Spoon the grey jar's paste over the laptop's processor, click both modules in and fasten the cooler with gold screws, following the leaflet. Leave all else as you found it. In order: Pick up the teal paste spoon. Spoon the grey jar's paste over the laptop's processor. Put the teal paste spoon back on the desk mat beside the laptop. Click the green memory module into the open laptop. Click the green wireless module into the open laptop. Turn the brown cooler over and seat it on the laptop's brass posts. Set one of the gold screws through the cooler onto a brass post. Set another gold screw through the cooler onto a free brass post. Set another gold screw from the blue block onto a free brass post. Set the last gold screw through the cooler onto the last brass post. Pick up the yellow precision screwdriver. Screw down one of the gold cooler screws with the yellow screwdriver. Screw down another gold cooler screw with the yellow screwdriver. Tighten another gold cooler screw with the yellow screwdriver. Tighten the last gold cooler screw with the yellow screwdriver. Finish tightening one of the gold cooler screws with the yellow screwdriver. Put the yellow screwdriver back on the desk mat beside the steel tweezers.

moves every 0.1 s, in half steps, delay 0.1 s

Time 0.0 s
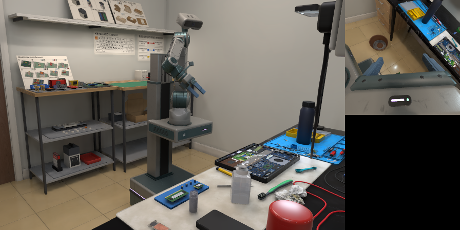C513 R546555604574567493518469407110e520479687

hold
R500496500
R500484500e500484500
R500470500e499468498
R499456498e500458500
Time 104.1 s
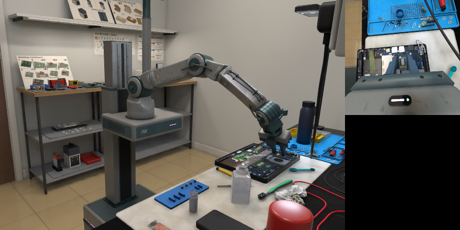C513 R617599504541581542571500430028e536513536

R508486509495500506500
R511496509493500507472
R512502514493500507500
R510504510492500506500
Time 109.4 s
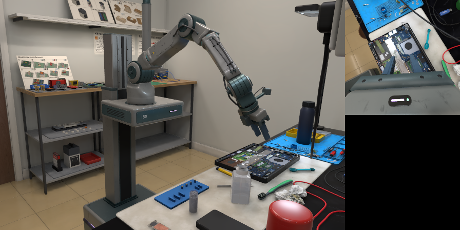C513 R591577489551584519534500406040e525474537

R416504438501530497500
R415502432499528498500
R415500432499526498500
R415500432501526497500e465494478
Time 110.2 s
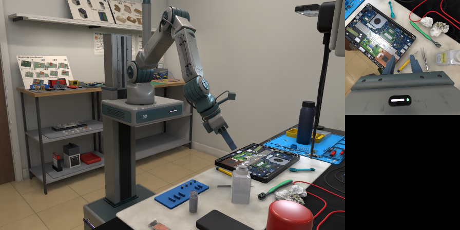C513 R556578462557582497495499400040e508469527

R416498431499526496500
R416498431499526498500
R415500430499526498500
R417502429501526497500
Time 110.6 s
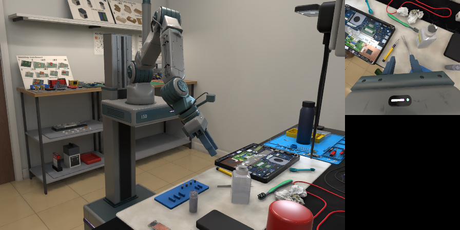C513 R538578447557581485476499403040e500470521

R417504426499528496500
R421506423498528497500
R422508422498528497500
R427514419498524497500e476544465
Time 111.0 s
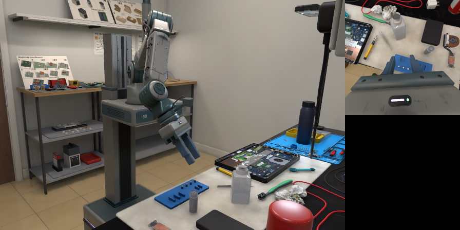C513 R521579431555579474457500410040e492475515

R432520416498518497500
R441524414497512495500
R444528412495512493500
R450532410495512493500
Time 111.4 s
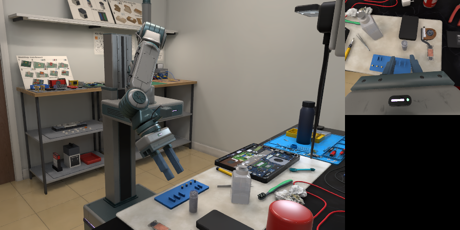C513 R507583413554577466447500415040e486486507

R455536410495512493500
R457536413494512495500
R463536421495512496500
R477538448496508498500
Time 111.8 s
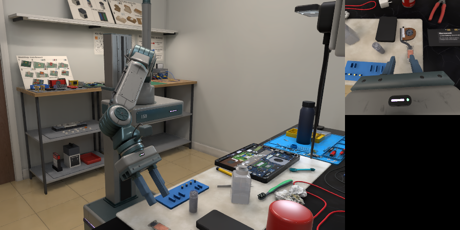C513 R498591395553574460440500420040e477508499

R490540475498504497500
R496524491
R501508497
hold
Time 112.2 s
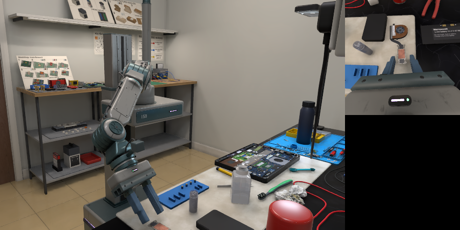C513 R495598390553573458437500422040e472524497

hold
R501508504498502501500
R500518507
R502520506
